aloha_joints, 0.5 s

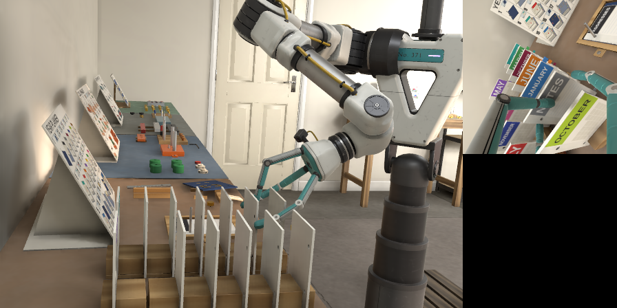R joints 103 15 -122 104 -129 104 137, 594 -169 947, 62 -62 -49, -35 34 -87, 96, tips 0 23 184, 60 35 201, -61 35 201. Torso joints 364. Base. Camera 1400 330 1222, -82 -54 -19, -56 82 6
[1.793, 0.254, -2.129, 1.818, -2.257, 1.816, 2.399, 0.55, 0.000, 0.023, 0.184, 0.060, 0.035, 0.201, -0.061, 0.035, 0.201, 0.364, 0.000, 0.000, 0.000]

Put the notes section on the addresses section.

[1.805, 0.258, -2.123, 1.826, -2.249, 1.820, 2.393, 0.42, 0.000, 0.023, 0.184, 0.047, 0.027, 0.202, -0.046, 0.028, 0.202, 0.364, 0.000, 0.000, 0.000]
